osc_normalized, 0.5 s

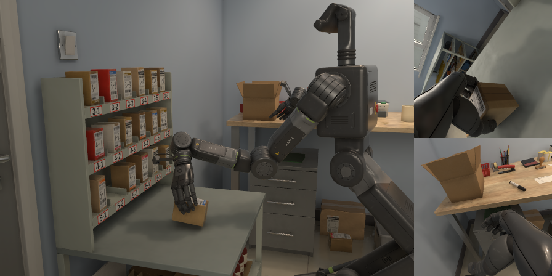R 449 -421 961, 77 0 -64, 0 -100 0, 75, tips 15 2 124, 21 92 125, 4 92 125, -13 92 122, -27 90 109. L 399 490 768, -31 -10 -94, 32 -95 0, 51, tips 16 -11 124, 21 -78 125, 4 -77 125, -13 -77 121, -27 -74 109. Base. Camera -278 1477 1237, 51 -84 -19, -86 -52 -1

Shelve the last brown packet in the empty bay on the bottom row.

[0.000, 0.000, 0.000, 0.000, 0.000, 0.000, -0.57, 0.000, 0.000, 0.000, 0.000, 0.000, 0.000, 0.000, 0.000, 0.000, 0.000, 0.000, 0.000, 0.000, 0.000, 0.000, 0.193, 0.172, 0.209, 0.191, -0.543, -0.001, 0.24, 0.000, 0.000, 0.000, 0.000, 0.000, 0.000, 0.000, 0.000, 0.000, 0.000, 0.000, 0.000, 0.000, 0.000, 0.000, 0.000, 0.000, 0.000]
